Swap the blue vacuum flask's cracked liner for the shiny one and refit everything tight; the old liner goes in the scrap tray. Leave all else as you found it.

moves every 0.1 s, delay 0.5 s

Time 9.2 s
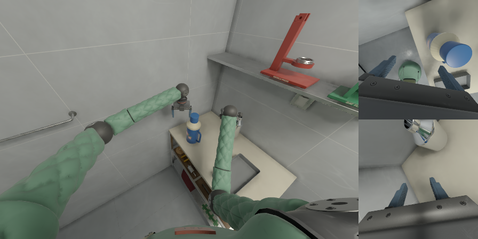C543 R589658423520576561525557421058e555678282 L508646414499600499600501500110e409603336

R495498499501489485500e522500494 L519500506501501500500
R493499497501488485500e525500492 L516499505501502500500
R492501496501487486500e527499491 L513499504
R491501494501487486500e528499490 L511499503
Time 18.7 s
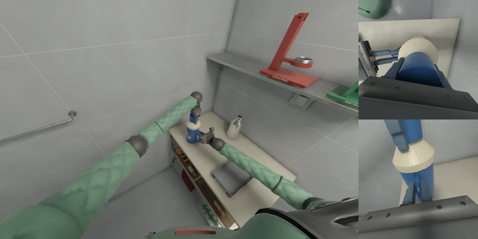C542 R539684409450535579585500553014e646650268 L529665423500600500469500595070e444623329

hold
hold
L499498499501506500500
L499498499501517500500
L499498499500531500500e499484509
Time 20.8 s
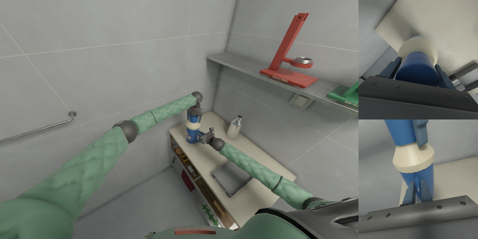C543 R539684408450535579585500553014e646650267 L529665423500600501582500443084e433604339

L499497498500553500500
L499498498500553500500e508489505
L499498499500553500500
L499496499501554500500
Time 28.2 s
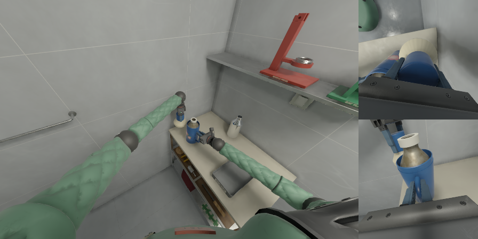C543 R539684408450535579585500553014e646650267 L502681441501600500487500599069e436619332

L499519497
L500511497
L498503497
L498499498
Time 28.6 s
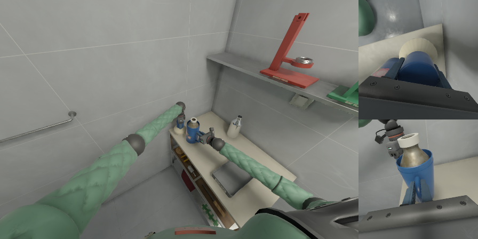C543 R539684408450535579585500553014e646650267 L502704441500600500493500600069e445622330

L499498498500500499500
hold
hold
L499499498500500499515
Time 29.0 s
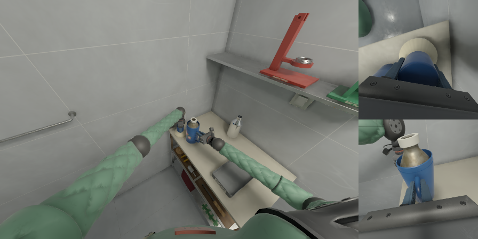C543 R539684408450535579585500553014e645650267 L502712441500600500494500600069e449623329

hold
hold
hold
hold
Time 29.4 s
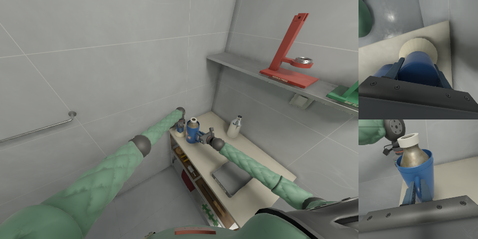C543 R539684408450535579585500553014e645650268 L502712441500600500494500600069e450622330

hold
L500488497
L500474498
L499460499500502500500e492488507
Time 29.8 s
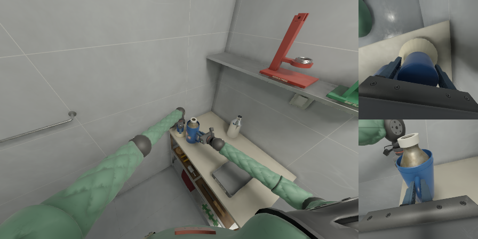C543 R539684408450535579585500553014e646650267 L502713441501600499494501600084e450622330

L500449499500504500500e488485509
L499443500500506500500e489483509
L499441499500509500500e491482510
L498442499500511500500e493480511
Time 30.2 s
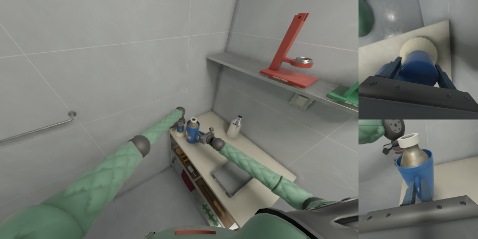C543 R538684408450535579585500553014e645650267 L502708441501600500494500600084e446623329

L499443499500512500500e496478512
L499443498499512500500e497477512
L501444497499512500500e500477512
L508450493500512499500e503480510
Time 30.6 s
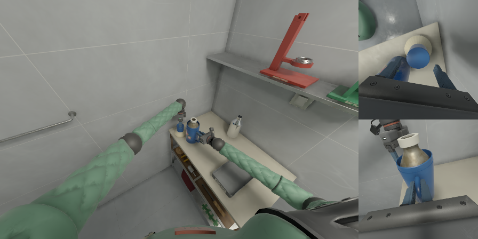C543 R539684408450535579585500553014e646650267 L502685441501600500504500600084e436619332

L518459487500513499500
L528475479500513500500
L538488473500513500500
L541499471500511500500
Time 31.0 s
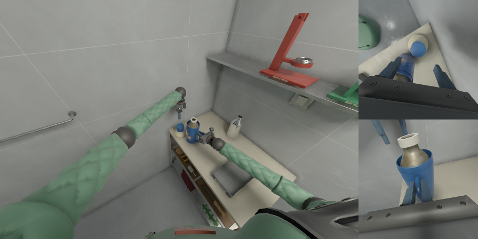C543 R539684408450535579585500553014e646650267 L502660441500600500522500598084e430611336

L540506472500510500500
L532514477500508500500e522505499
L519523486500505500500
L509527492
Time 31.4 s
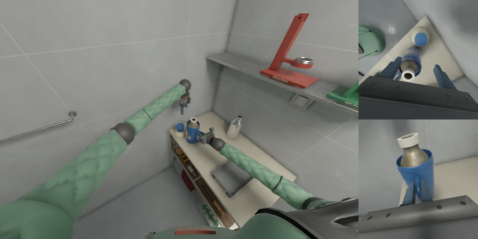C543 R539684408450535579585500553014e646650267 L517649431501600500543499590084e432609337

L502527496
L499522498
L499512499
L499504499
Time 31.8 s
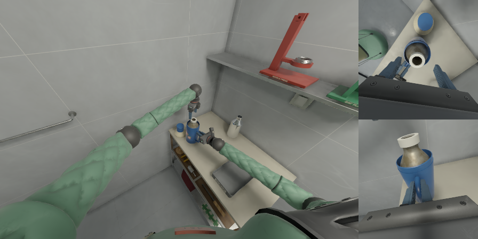C543 R538684408450535579585500553014e645650268 L528655424500600500552500586084e437613335

L499501498
hold
hold
L499498499
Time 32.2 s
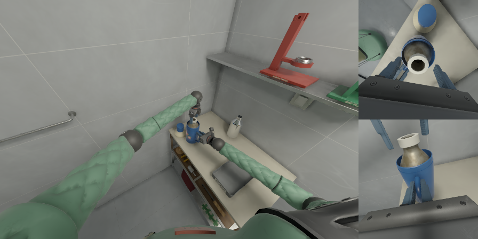C543 R539684408450535579585500553014e646650267 L529665423501600500552500585084e439617333

hold
hold
L499498499
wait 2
R499500498500500500540 L500498499500501500462
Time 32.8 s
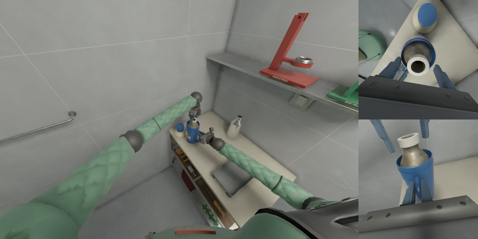C543 R538684408450535579585500553014e646650268 L529666423501600500552500585084e439617333

R499500498500500500540
R499500499500500500540 L499498499500500500500
R499498499500500500524
hold
L499498498
R500498497 L499496498
R506494488500499500500 L499486498
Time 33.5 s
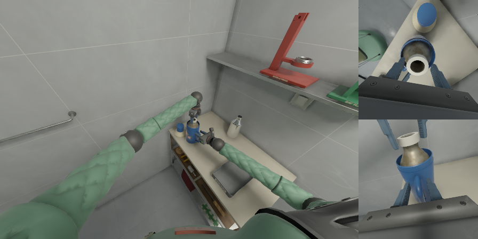C543 R538685408450535579585500553058e645650267 L530666423501600500552500585050e439617333

R512488479e517486491 L498474498500501501500e505486507
R510481482e514488494 L495469494500503501500e499485508
R503476492e508490504 L488470489500505500500e490490505
R491469510e500494521 L476478480500509499500e476500499
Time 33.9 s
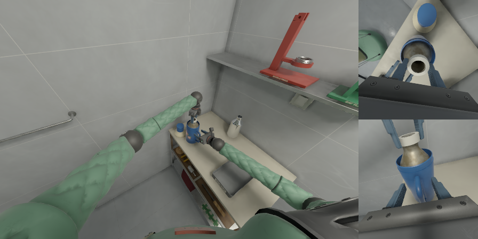C543 R539684408450535579585500553066e646650267 L529665423501600500552500585050e439617333

R483464524501501500500e492498535 L466483473499514500500e464504495
R477468531e485501540 L461487468499516500500e460506493
R477478533501501500500e481503540 L461487467499516500500e459504491
R478490533e477505538 L465487468499516500500e459497493
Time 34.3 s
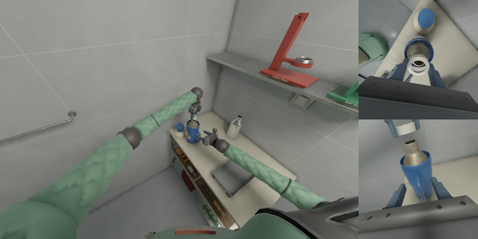C543 R542678402449535579584500554066e651645263 L527654421500600500556500583050e434614335

R481502529e476507533 L471489472499514500500e462485498
R485506523e478506527 L478491478499510500500e471485500
R489506517 L484493484499507500500
R493504509 L491495490500505500500
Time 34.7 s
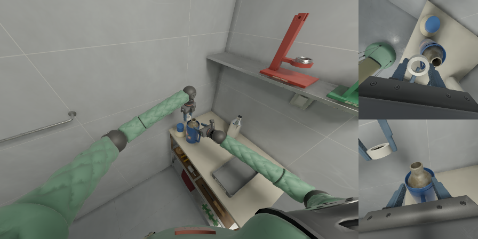C543 R533665417450534580585499553066e646646277 L510647407500600500575500566050e414616330

R497500503 L496497496
R499499500 L497498498
hold
L499499498
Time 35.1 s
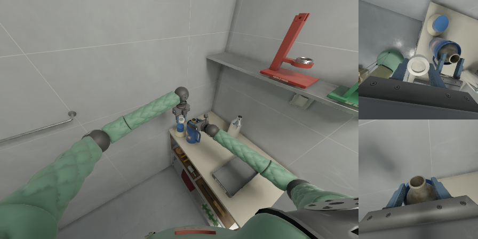C543 R528668426450534580585500553066e639649287 L502644399500600500583500555050e399612328

hold
hold
hold
R499498499500500500467
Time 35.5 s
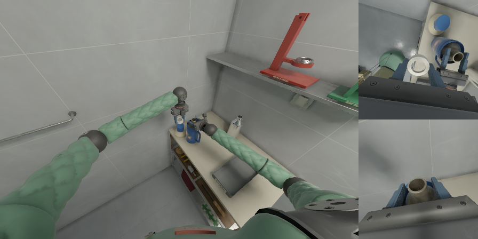C543 R527668427450534580585500553066e637649288 L501644398500600500584500554050e398612328

hold
hold
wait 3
R499490498
R499476498500501501500
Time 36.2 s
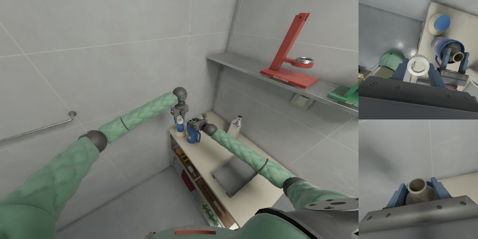C543 R527668428450534580585500553045e637649288 L501644398500600500584500554050e398612328

R500459499
R499449499e507484517
R499443499e507482520
R499444498e507481521
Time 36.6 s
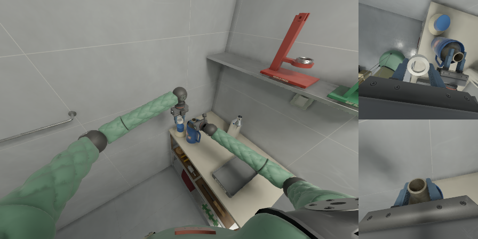C543 R527667427450534580585500553041e638649288 L501644398500600500584500554050e398612328

R499443499e507479522
R499443499e505479522
R499446499e504480522
R499448498e503481521
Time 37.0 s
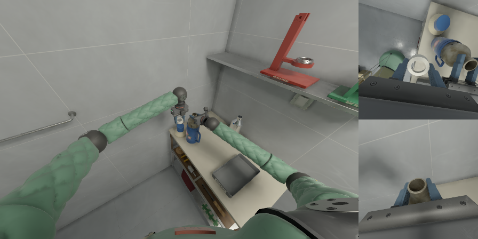C543 R527648427451534580585501552041e642642293 L501644398500600500584500554050e398612328

R503456496e505483515
R509470491501501500500
R520486483501503500500
R532499474501504500500
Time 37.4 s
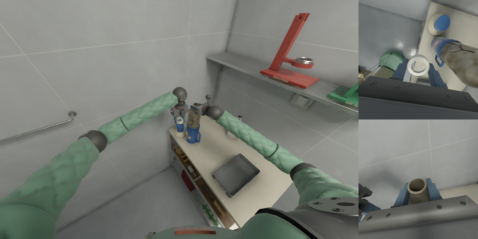C543 R527624427451534580585501552041e646633301 L501644398500600500584500554050e398612328

R540507467500504500500e530491462
R542510465500504500500
R541510467500505500500
R538509469500505500500e529477463
